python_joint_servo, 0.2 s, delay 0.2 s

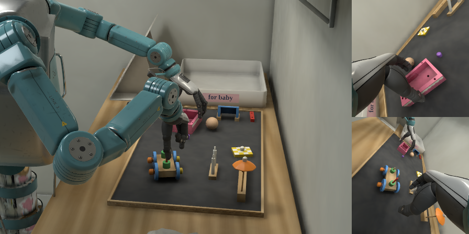R joints 37 40 -38 115 57 -72 -7, 448 -146 133, 0 0 -100, 58 81 0, 39, tips 15 9 124, 15 84 126, 6 44 74. L joints 61 56 -76 86 66 -37 8, 550 308 60, 0 0 -100, -91 42 0, 84, tips 15 3 125, 24 -96 126, 6 -96 126. Torso joints 329. Base. Camera 251 -1559 791, 13 92 -37, 99 -13 1
right.servo_j([0.644, 0.706, -0.663, 2.008, 0.996, -1.263, -0.118])
right.gripper.move(0.039)
right.move_thumb(0.015, 0.009, 0.124)
right.move_index(0.015, 0.084, 0.126)
right.move_middle(0.006, 0.044, 0.074)
left.servo_j([1.064, 0.978, -1.318, 1.500, 1.157, -0.644, 0.144])
left.gripper.move(0.084)
left.move_thumb(0.015, 0.003, 0.125)
left.move_index(0.024, -0.096, 0.126)
left.move_middle(0.006, -0.096, 0.126)
torso.move(0.329)
base.move(0.000, 0.000, 0.000)

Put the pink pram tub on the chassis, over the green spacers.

right.gripper.move(0.040)
right.move_thumb(0.015, 0.009, 0.125)
right.move_middle(0.006, 0.044, 0.075)
left.servo_j([1.027, 0.944, -1.323, 1.441, 1.158, -0.591, 0.118])
